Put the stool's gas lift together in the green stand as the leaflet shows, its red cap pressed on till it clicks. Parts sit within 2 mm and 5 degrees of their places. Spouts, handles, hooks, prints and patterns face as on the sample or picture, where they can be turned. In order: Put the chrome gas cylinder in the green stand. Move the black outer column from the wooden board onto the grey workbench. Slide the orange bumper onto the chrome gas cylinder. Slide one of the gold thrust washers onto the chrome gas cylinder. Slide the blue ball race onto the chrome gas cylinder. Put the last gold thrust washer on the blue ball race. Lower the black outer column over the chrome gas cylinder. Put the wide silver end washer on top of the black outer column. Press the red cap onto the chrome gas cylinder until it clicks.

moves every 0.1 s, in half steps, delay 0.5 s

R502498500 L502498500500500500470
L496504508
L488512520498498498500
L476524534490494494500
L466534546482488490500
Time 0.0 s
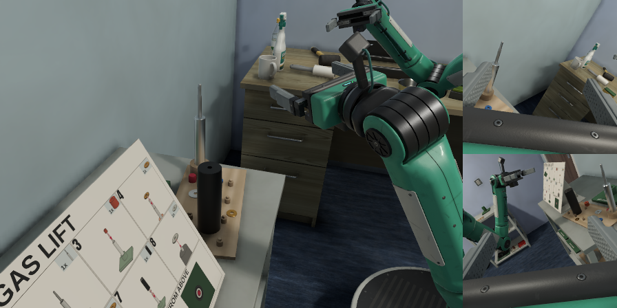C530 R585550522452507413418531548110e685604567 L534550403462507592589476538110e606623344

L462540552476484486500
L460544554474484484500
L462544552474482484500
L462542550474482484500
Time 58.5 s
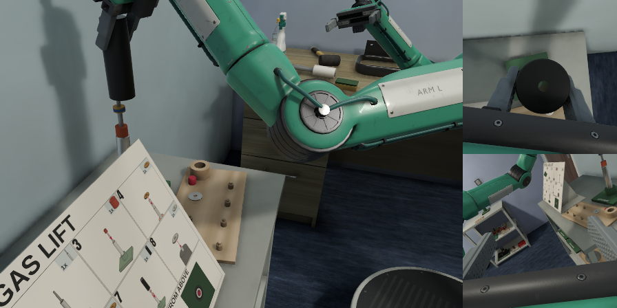C530 R585551522452507413418532548110e685604567 L448544427457587525550500586049e531554369

L504586500e518546484
L504582498e516536482
L506566500
L506550500
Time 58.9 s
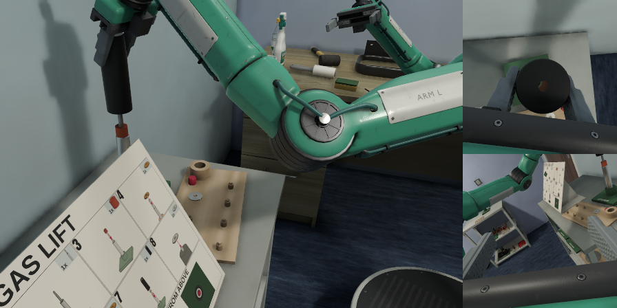C530 R585551522452507413418531548110e685604567 L447554428457586525550500586049e533558367

L504534500
L504522500
L504518500
L504518500
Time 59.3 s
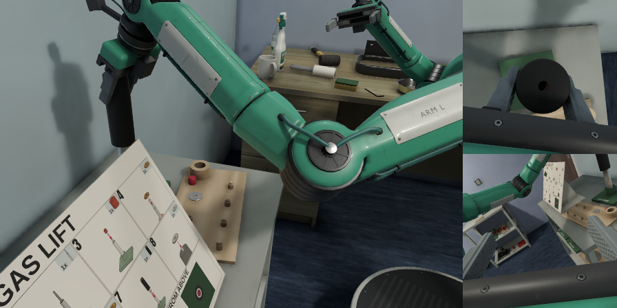C530 R585551522452507413418531548110e685604567 L447573428457586526550499587049e536567363

L504514500
L504510500
L504504500
hold
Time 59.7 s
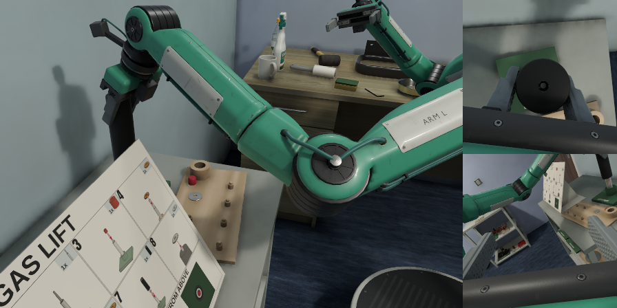C530 R585550522452507413418531548110e685604567 L447582428457587526550499587049e538571360

hold
L504498500500500500513
hold
hold
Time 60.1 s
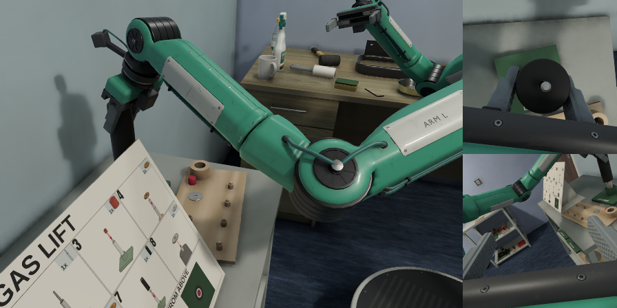C530 R585551522452507413418531548110e685604567 L447586428457587526550499587049e539572360

hold
L512496496
L526492486
L548498480
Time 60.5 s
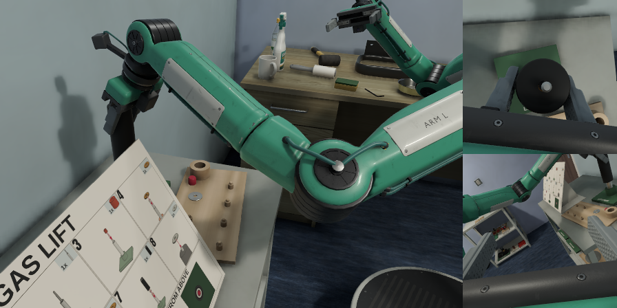C530 R585550522452507413418531548110e685604567 L447587428457587526550499587061e539572359

L570512475498494500500
L582534485498490500500
L580558499500486498500
L572576513500482498482e528528476
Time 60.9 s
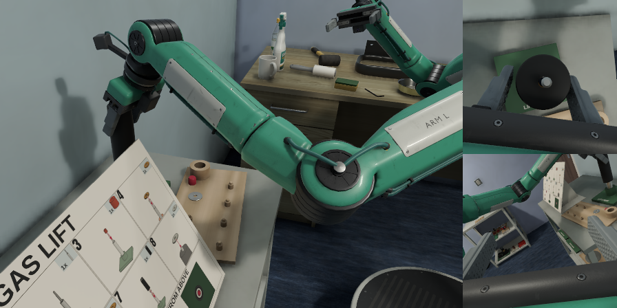C530 R585551522452507413418532548110e685604567 L448587427457587526550499587062e539572359

L564586523498482498500
L558588528498482498500
L552588530500482498500
L548584530500484498500
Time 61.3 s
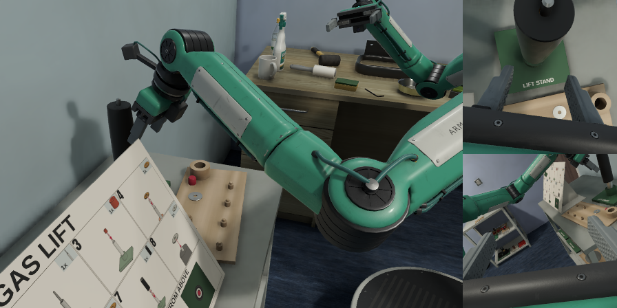C530 R585550521452507413418531548110e685604567 L463592423455587523546500589062e546572346

L540574528500486498500
L532558522500490498500
L524538514
L516520508500498500500
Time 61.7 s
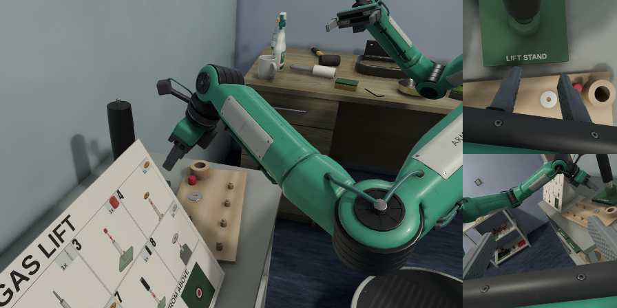C530 R585551522452507413418532548110e685604567 L475610428454587516533500594044e551578343

L508506502
hold
hold
hold
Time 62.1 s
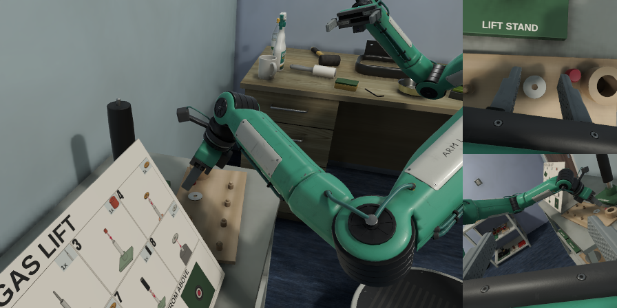C530 R585551522452507413418531548110e685604567 L483625434454588512524499597044e554587346

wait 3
L500498494
L500502490
L502508490
L502516492
L502524496
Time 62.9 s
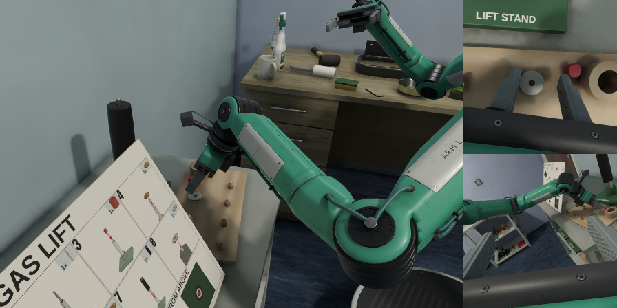C530 R585550522452507413418531548110e685604567 L484627434454588512524499597044e554588346

L502526498
L502518500
L502508500
hold
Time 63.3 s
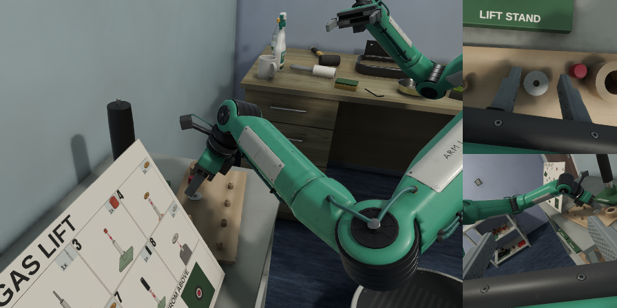C530 R585550522452507413418531548110e685604567 L484629432454588512524499597044e555588345

hold
L502504500498500500484
hold
hold
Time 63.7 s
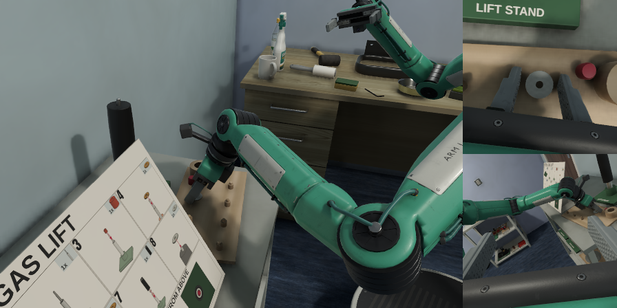C530 R585550522452507413418531548110e685604567 L484633432454588512524499597044e556589345

hold
L502502500
L502486500
L500462498
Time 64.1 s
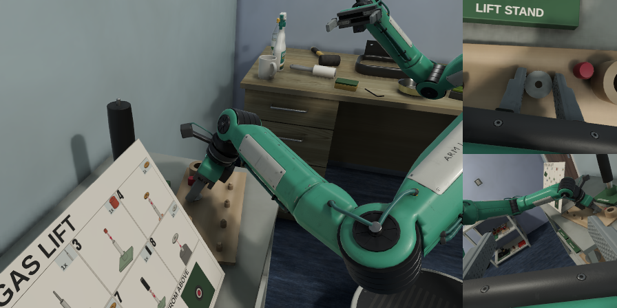C530 R585551522452507413418531548110e685604567 L484633432453588511524500597032e556589345

L490428496
L482406492500502500500
L474396490
L470394488502502500500
L466396488502502500500
L462394488500504500500
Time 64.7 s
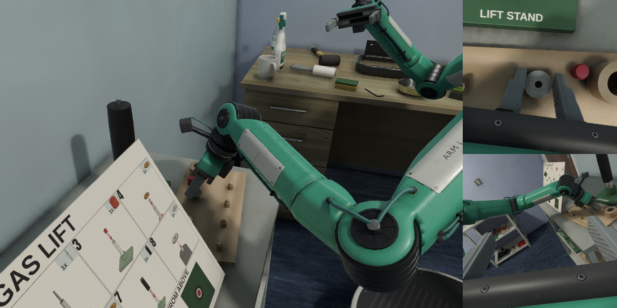C530 R585551522452507413418532548110e685604567 L483628432454588511524500597032e555588345

L458394486
L456398488500502500500
L452402490500502500500
L448408490500504502500
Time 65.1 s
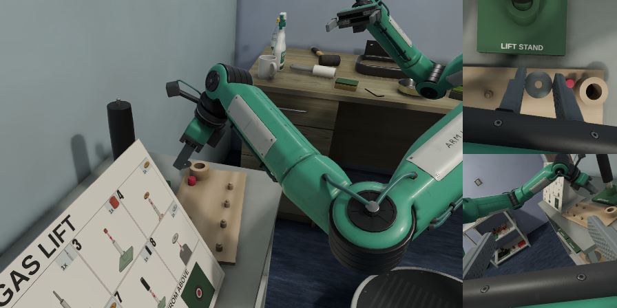C530 R585550522452507413418531548110e685604567 L477607430454588512525500597032e550581345

L446418492
L450436494
L460458496
L472476498
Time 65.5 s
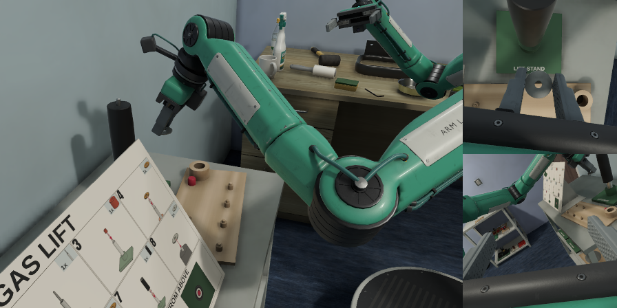C530 R585550522452507413418531548110e685604567 L467585427455588513527500596032e544574350

L486488500
hold
hold
hold
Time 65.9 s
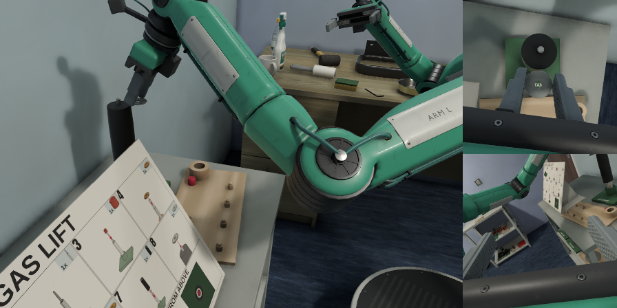C530 R585550522452507413418531548110e685604567 L456570426455588514529500596032e538568359

hold
L490498504
L476498510
L474500512
L480500508
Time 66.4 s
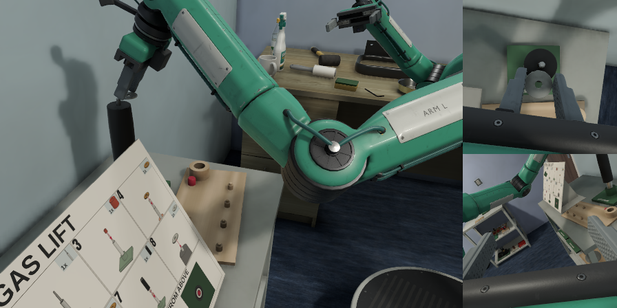C530 R585550522452507413418531548110e685604567 L452568426454588514529500596032e536566362

L492504504
L498504500
L502508500
L504510500
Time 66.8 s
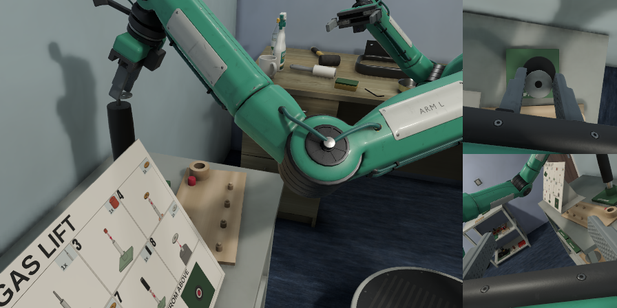C530 R585550522452507413418531548110e685604567 L449568427454588514529500596032e535565364

L504516500
L504518500
L504512500
Le498506510
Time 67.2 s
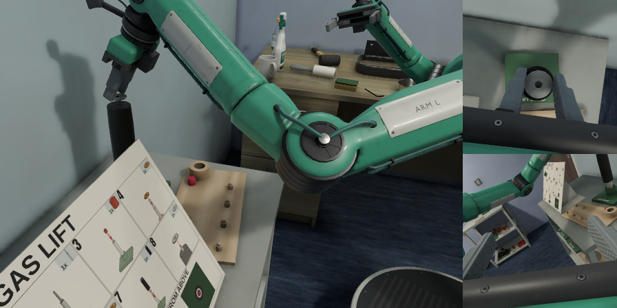C530 R585550522452507413418531548110e685604567 L446569428454588514529500596032e534565367

hold
hold
L502500500500500500514
hold
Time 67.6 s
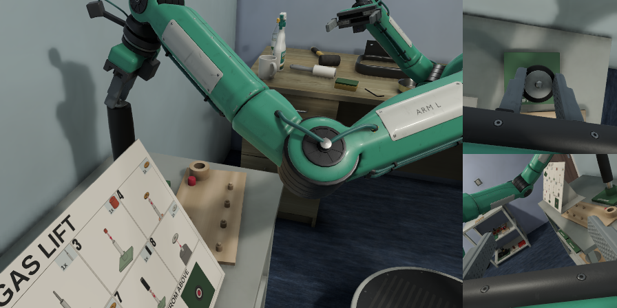C530 R585550522452507413418531548110e685604567 L447573428454588514529500596032e535567366

hold
hold
L506498500
L522496494
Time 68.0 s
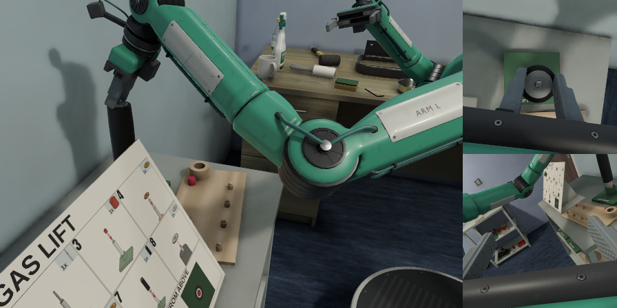C530 R585550522452507413418531548110e685604567 L447573428454588514529500596032e535568366

L542496490500502500500
L564504489500510500500
L576514491500520500500
L570528499500530500500
L556538510500538498484
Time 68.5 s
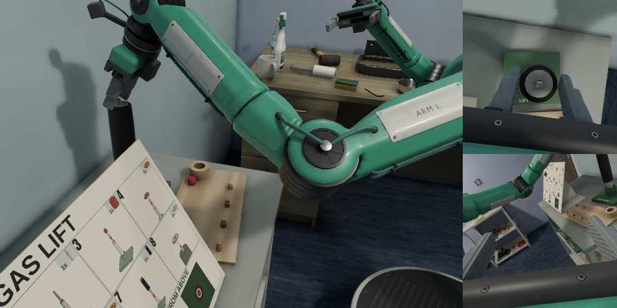C530 R585551522452507413418531548110e685604567 L447573428454588514529500596046e535568366

L546546518500540498500
L540548520502540500500e520516476
L536550520502540500500e518518482
L534554520500540500500e516520488
